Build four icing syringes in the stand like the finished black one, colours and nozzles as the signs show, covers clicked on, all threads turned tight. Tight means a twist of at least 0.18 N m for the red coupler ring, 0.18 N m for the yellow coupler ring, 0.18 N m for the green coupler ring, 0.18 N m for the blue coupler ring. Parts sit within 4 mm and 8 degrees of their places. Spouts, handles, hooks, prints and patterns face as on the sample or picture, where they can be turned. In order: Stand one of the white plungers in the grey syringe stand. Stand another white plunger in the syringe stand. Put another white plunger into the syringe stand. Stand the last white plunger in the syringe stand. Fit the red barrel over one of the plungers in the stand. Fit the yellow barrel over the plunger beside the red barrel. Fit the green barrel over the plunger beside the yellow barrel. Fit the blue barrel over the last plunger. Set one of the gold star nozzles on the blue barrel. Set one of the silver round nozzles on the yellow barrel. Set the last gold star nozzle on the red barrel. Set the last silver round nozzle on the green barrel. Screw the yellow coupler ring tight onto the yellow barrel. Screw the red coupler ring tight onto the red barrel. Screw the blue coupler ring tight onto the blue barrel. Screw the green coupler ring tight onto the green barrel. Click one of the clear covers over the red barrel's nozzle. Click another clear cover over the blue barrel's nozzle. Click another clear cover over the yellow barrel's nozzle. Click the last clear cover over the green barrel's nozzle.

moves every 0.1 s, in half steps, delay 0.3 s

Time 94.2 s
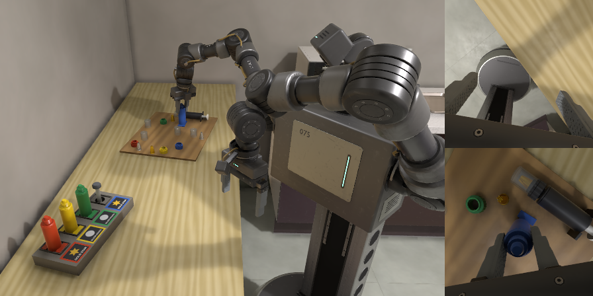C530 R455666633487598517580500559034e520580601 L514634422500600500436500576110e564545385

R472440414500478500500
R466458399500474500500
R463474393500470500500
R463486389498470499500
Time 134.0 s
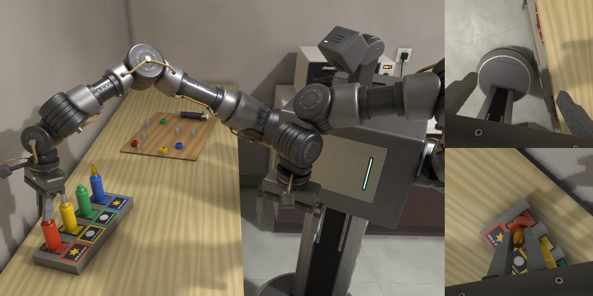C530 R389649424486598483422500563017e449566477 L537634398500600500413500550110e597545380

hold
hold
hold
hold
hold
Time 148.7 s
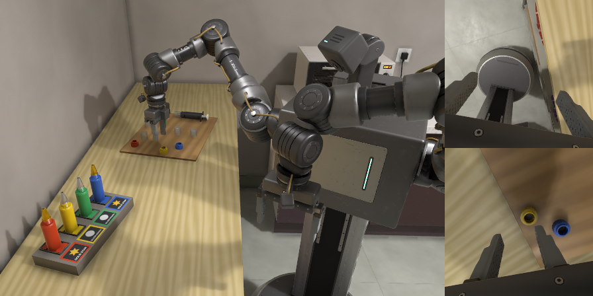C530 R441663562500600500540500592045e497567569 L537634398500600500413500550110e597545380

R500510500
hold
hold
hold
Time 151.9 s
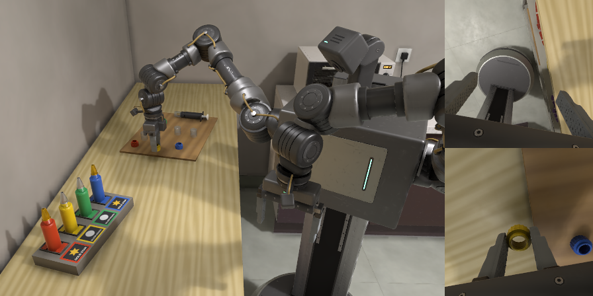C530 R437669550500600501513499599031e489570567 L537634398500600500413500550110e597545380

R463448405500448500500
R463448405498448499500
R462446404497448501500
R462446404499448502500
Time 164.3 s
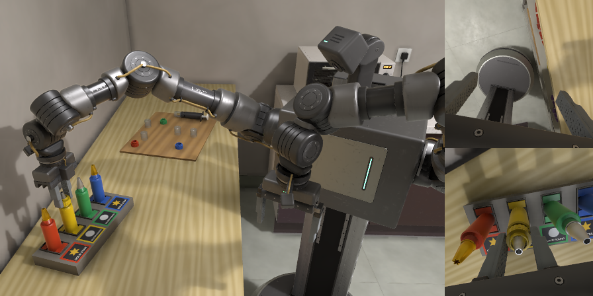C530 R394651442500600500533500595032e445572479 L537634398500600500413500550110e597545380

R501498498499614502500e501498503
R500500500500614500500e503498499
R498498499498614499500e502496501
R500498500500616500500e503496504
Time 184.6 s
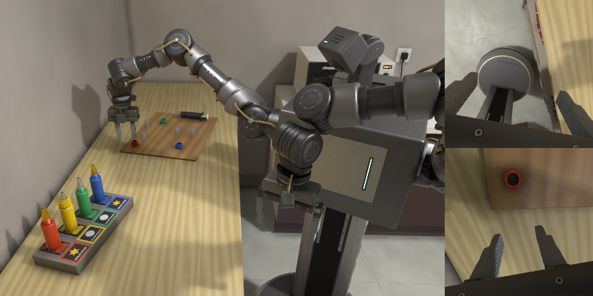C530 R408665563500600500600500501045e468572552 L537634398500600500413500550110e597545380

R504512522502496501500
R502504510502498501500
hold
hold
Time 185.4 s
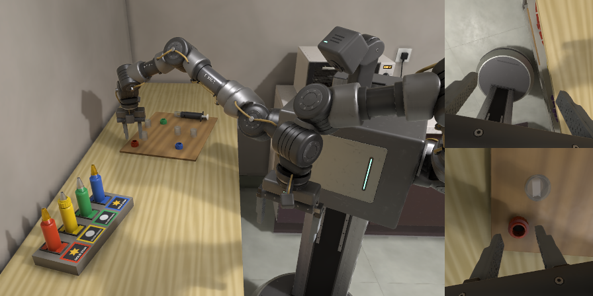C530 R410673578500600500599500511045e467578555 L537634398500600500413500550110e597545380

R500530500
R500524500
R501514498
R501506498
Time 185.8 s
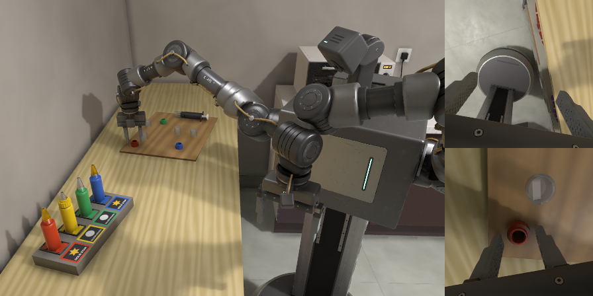C530 R410678578500600500599500511045e466581555 L537634398500600500413500550110e597545380

hold
hold
R500498500500500500460
R500498500500500500460
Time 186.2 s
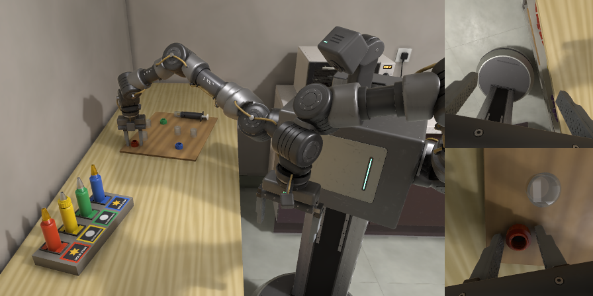C530 R410681578500600500599500511045e466583556 L537634398500600500413500550110e597545380

R502500501500500500460
R502500501500500500490
R502500501500500500490
R500500500500500500490
hold
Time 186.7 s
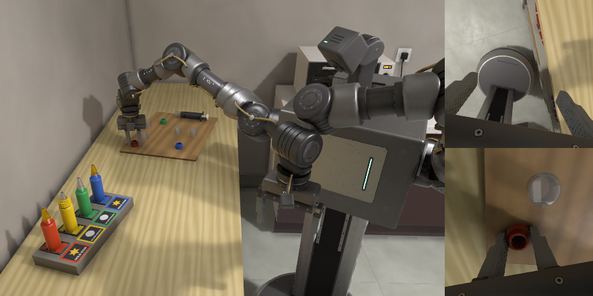C530 R410681578500600500599500511032e466583556 L537634398500600500413500550110e597545380

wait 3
R497484489500492500500
R495470475500480500500
R492462455500462500500
R490464436500448500500
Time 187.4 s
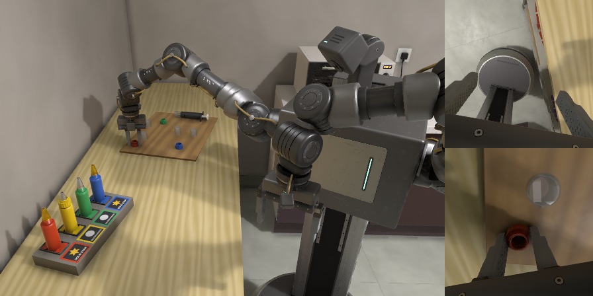C530 R410681578500600500599500511032e466583556 L537634398500600500413500550110e597545380

R486466427500440500500
R483466424498438499500
R482466421498436499500
R484466422497436501500
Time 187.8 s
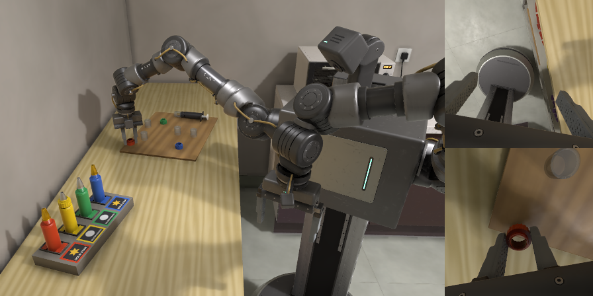C530 R408673568500600501592500540032e465576552 L537634398500600500413500550110e597545380

R485466420499436502500e491460452
R484466422500436500500
R484466422500436500500
R484466422498436499500
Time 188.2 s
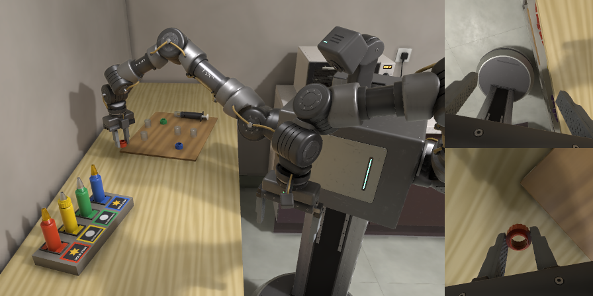C530 R404666552500600500564500577032e464568544 L537634398500600500413500550110e597545380

R484466422498436499500
R484466422500436500500
R484466422499436502500
R484466422497436501500
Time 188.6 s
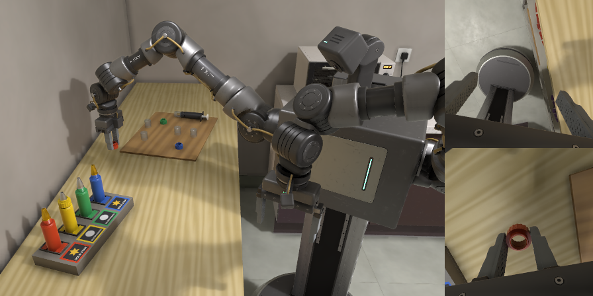C530 R401659535500600500522499598032e461561533 L537634398500600500413500550110e597545380

R483466424498438499500
R483466424500436500500
R484466422500436500500
R484464422500436500500
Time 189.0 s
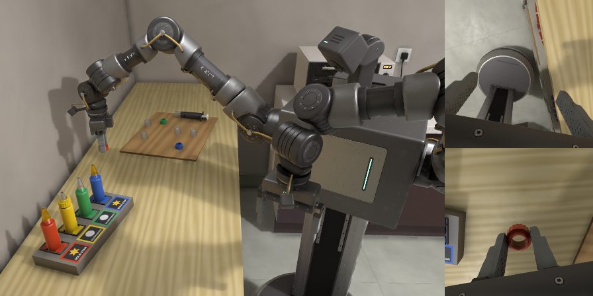C530 R397652519500600500476500597032e460555521 L537634398500600500413500550110e597545380

R484464422497436501500
R482466421497436501500
R484466422500436500500
R484466422500434500500
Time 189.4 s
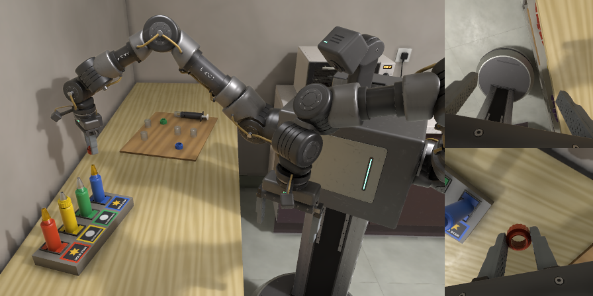C530 R394645503500600501435500576032e459551507 L537634398500600500413500550110e597545380

R484468422498436499500
R482472421498436499500
R482484421499434502500
R482496421499434502500
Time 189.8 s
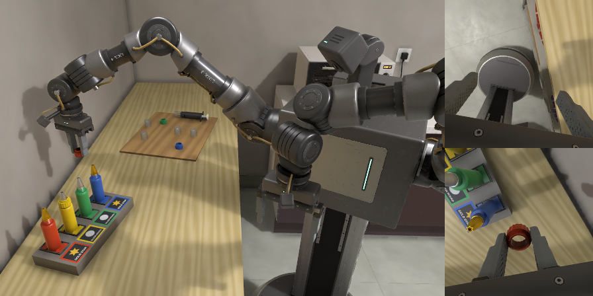C530 R390638486500600500407500538032e459549495 L537634398500600500413500550110e597545380

R482502421500436500500
R484506426500440500500
R487508437498448499500
R490508450497460501500
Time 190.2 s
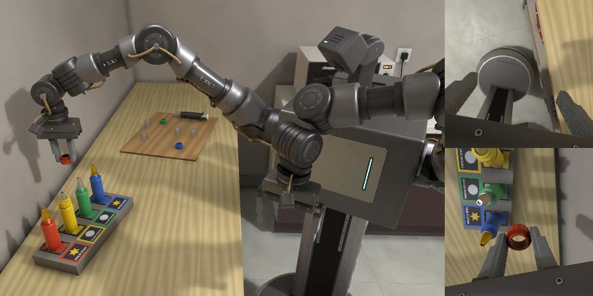C530 R387636470500600500400500491032e458551483 L537634398500600500413500550110e597545380

R494506468497474501500
R498502483500484500500
R499500493
R499500497500498500500
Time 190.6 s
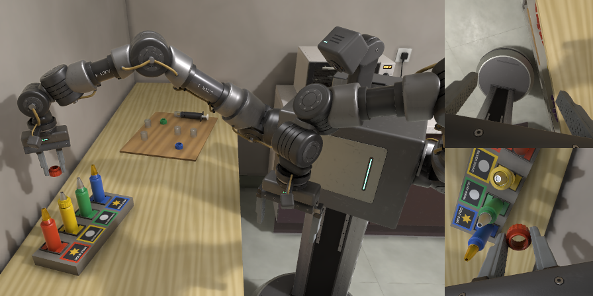C530 R384637457500600500409500458032e456556475 L537634398500600500413500550110e597545380

hold
hold
hold
hold
B500500501
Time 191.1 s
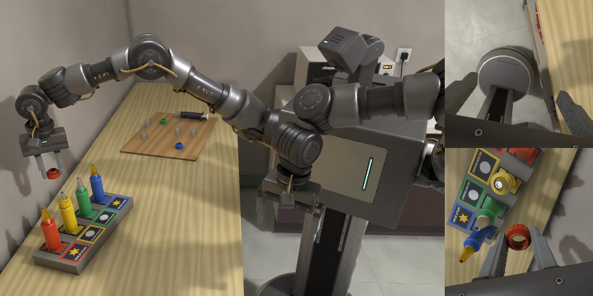C530 R384638456500600500412500453032e455558474 L537634398500600500413500550110e597545380

B500500511
B500500528
R503498495 B500500543
L505500494 B500500546
B500500539
B500500522
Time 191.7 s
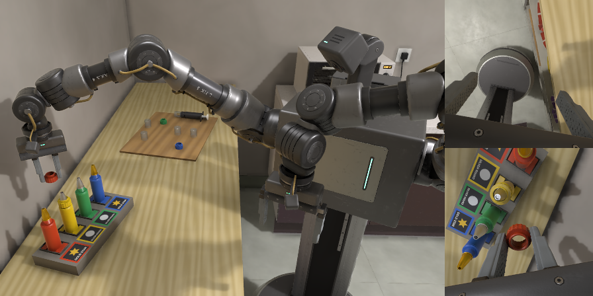C530 R384638449500600499413500450032e455558468 L540634396500600500411500547110e601545380

hold
R495502509 L495500506
hold
hold
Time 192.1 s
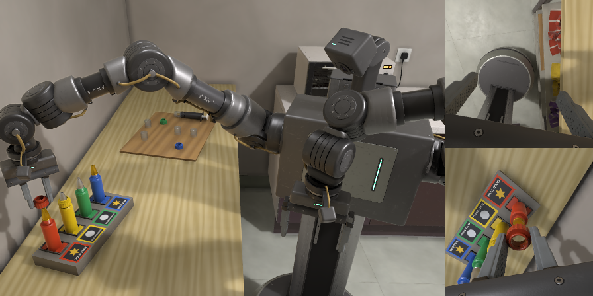C530 R390637423500600501420500441032e457558452 L551634389500600500407500536110e612545381

R504498497
hold
hold
R499502502
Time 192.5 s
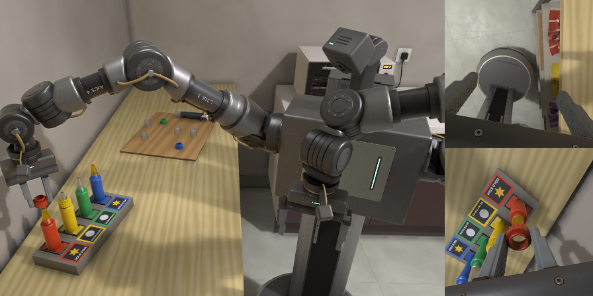C530 R389638425500600500419500441032e457558453 L549634390500600500407500536110e611545381

R500512500
R500524500
R500536500
R500540500
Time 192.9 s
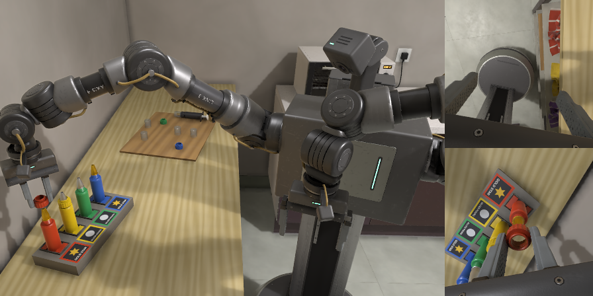C530 R389638425500600500419500441032e457558453 L549634390500600500407500536110e611545381

R500540500
R502534501
R502524501
R502514501
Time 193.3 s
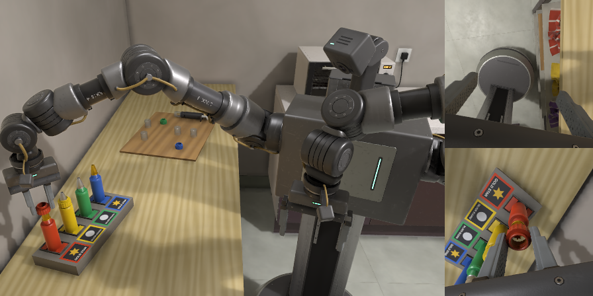C530 R389644425500600500419500441032e455560452 L550634390500600500407500536110e611545381

R500506500
R500502500
hold
hold
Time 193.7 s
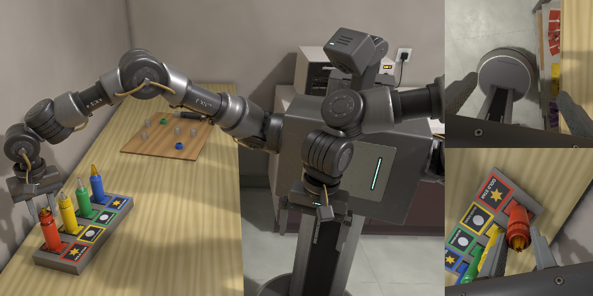C530 R389650425500600500419500441032e454562451 L550634390500600500407500536110e611545381

R500502500500544500500
R500502500500588500500
R500502500500610500500
R500502500500612500500
R498502499500614500500
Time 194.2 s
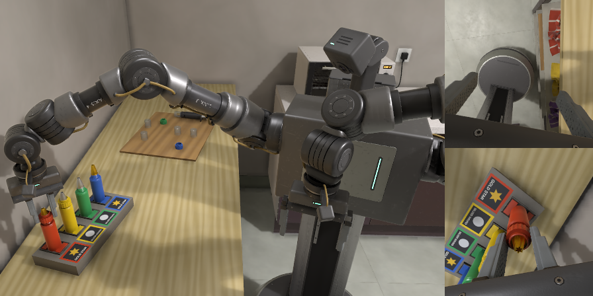C530 R389650425500600500414500449032e454562452 L550634390500600500407500536110e611545381

R498502499500612500500
R498502499500614500500
R498502499500612500500e486516515
R497502501502612501500
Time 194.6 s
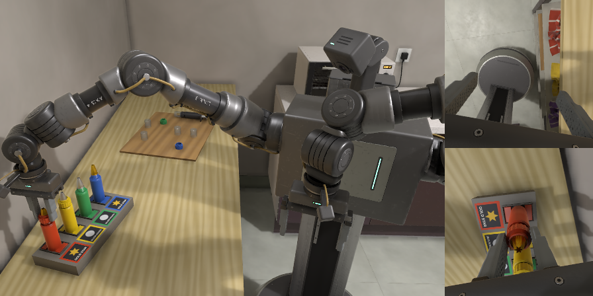C530 R389650425500600500403500526032e453563454 L550634390500600500407500536110e611545381

R497502501502612501500
R497502501502612501500
R500502500501612503500
R500502500501612503500
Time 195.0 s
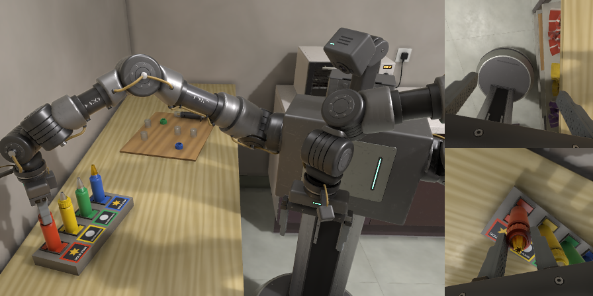C530 R389650425501600500452500588032e450566457 L550634390500600500407500536110e611545381

R497502501500612500500
R497502501500612500500
R498502499502612501500
R500502500502612501500
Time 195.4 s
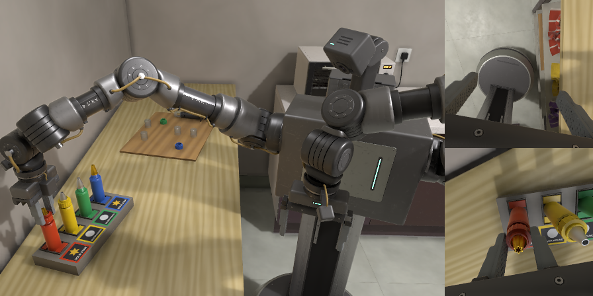C530 R389650425500600500530500596032e448569458 L550634390500600500407500536110e611545381

R499502502500610500500
R499502502500612500500e493512501
R497502501500612500500
R497502501502610501500e500504500
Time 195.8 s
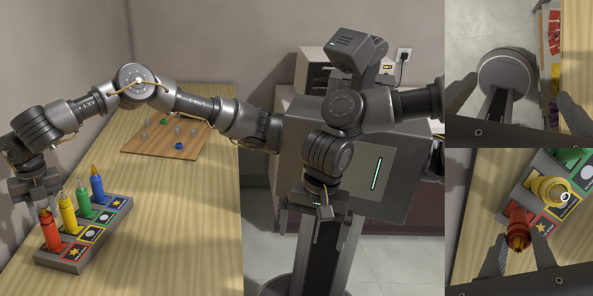C530 R389650425500600500589500545032e446573457 L550634390500600500407500536110e611545381

R497502501502604501500
R497502501502568501500e503498504
hold
hold
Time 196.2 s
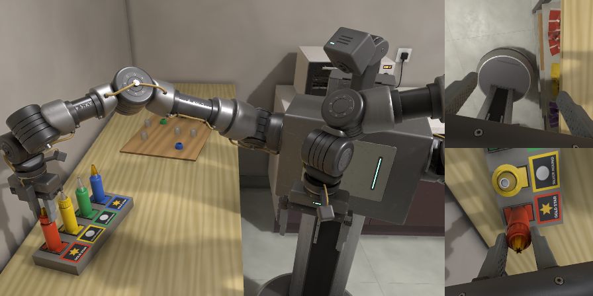C530 R389650425501600500595499467032e445576457 L550634390500600500407500536110e611545381

hold
R499500502502500501511
hold
hold
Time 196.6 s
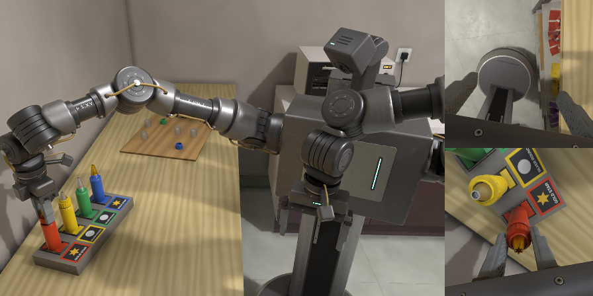C530 R389650425501600500581499441032e445575457 L550634390500600500407500536110e611545381

R500500500
hold
hold
hold
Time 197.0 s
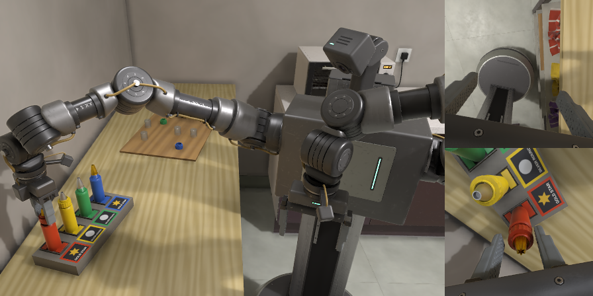C530 R389651425501600500580500441043e445575457 L549634390500600500407500536110e611545381

R501500498498456499500
R500500500498414499500
R502498501499394502500
R500498500499392502500
R501498498500392500500
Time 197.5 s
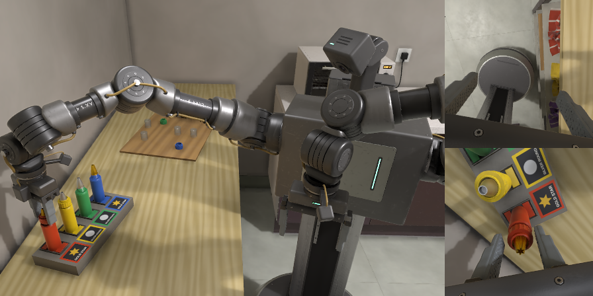C530 R389651425501600500591499458043e445575457 L549634390500600500407500536110e611545381

R500500500500394500500
R500500500500394500500
R502498501500394500500
R502498501498394499500
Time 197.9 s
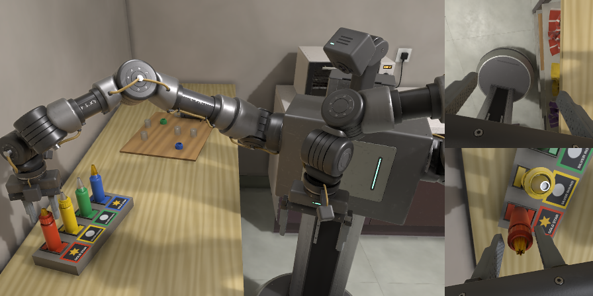C530 R389651425500600500594500534043e447570458 L550634390500600500407500536110e611545381

R500500500497392501500
R500500500499392502500
R500498500500392500500
R501498498500392500500
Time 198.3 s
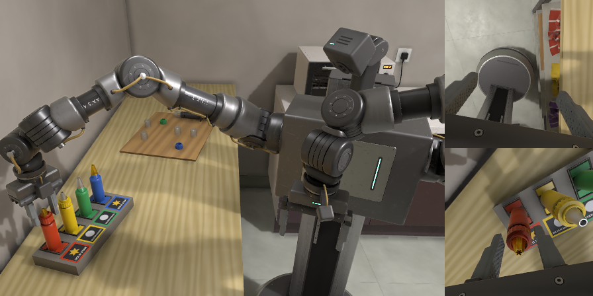C530 R389651425501600500544500590043e449567457 L550634390500600500407500536110e611545381

R500500500498394499500
R500500500498394499500
R502500501500392500500
R502500501499394502500
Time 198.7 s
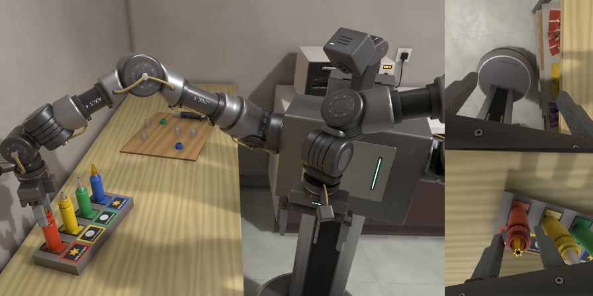C530 R389651425500600500468500595043e452564455 L550634390500600500407500536110e611545381

R500498500497394501500
R500498500498392499500
R500500500500392500500
R500500500500394500500
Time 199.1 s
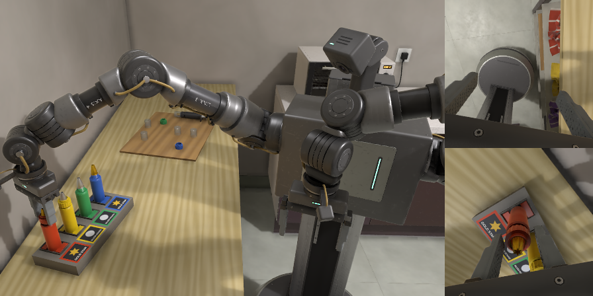C530 R389651425500600500411500546043e454562453 L550634390500600500407500536110e611545381

R500500500500394500500
R500498500500392500500e500502496
R502500501498392499500
R502500501498392499500e498500504
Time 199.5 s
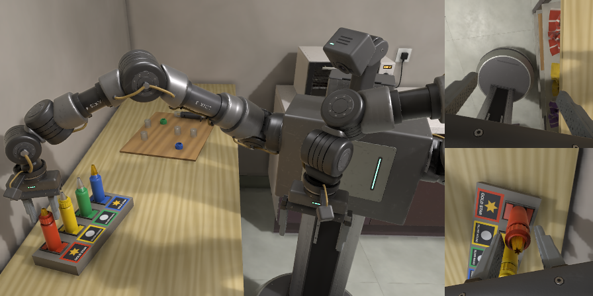C530 R389651425500600500404500470043e455563450 L550634390500600500407500536110e611545381

R500500500500400500500
R500498500500436500500e501498503
R500500500500474500500
hold
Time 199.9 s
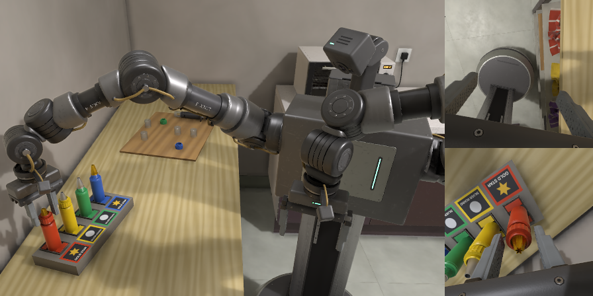C530 R389651425500600500452500412043e455563449 L550634390500600500407500536110e611545381

R502500501500500500460
R502500501500500500460
R501498498500500500460
hold
R500500500500502500468
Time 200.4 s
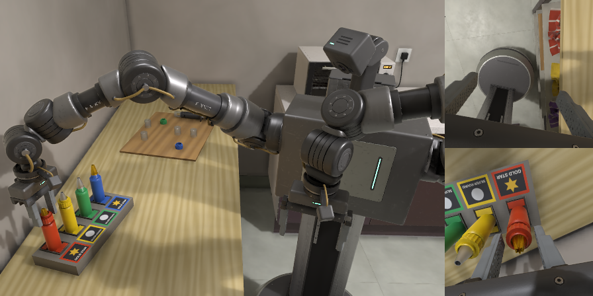C530 R389651425500600500470500404043e454563449 L550634390500600500407500536110e611545381

hold
R502498501500500500500
hold
hold
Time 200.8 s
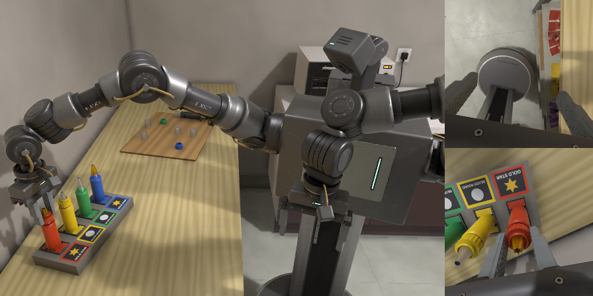C530 R389651425500600500470500405032e454563449 L550634390500600500407500536110e611545381

R500500500
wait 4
R500498500500542500500
R500500500500586500500
R500500500502608501500
R500500500502608501500
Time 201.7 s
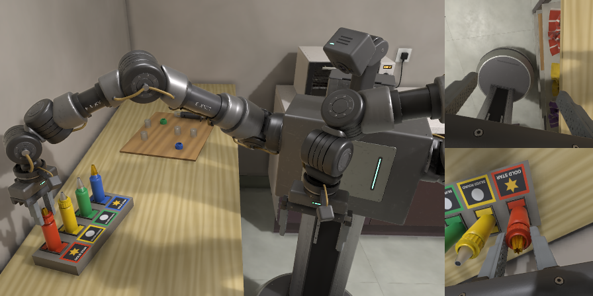C530 R389651425500600500470500405032e454563449 L550634390500600500407500536110e611545381

R500498500499608502500
R500500500499606502500
R500500500502606501500
R498498499502608501500
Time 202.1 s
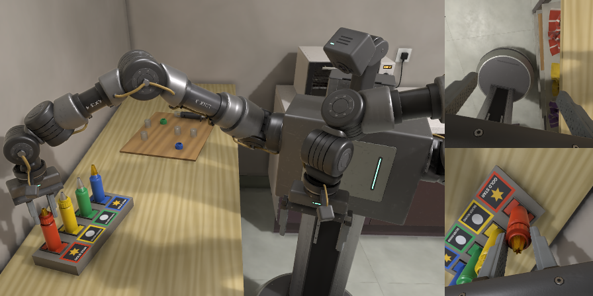C530 R389651425501600500417501445032e454563452 L550634390500600500407500536110e611545381

R498500499502608501500
R497500501501608503500
R499500502501606503500
R497500501501606503500
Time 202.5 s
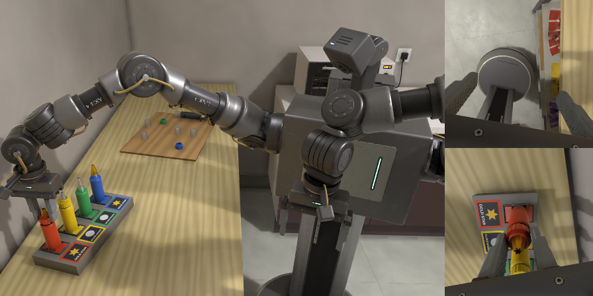C530 R389651425501600500402501519032e452564454 L550634390500600500407500536110e611545381

R497500501501608503500
R498500499502606501500
R500500500502606501500
R499500502502608501500
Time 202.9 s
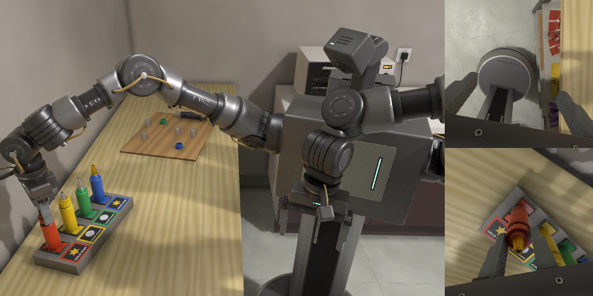C530 R389651425501600500443501582032e450565457 L550634390500600500407500536110e611545381

R499500502502608501500
R500500500502608501500
R500500500502608501500
R500500500502608501500
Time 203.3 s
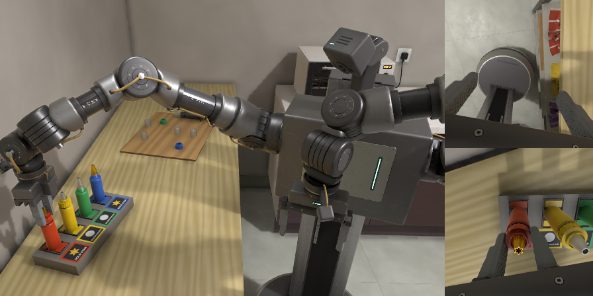C530 R389651425500600500517500599032e448568458 L550634390500600500407500536110e611545381

R499500502500606500500
R499500502500606500500
R500500500500608500500e494514495
R500500500502608501500e497506496
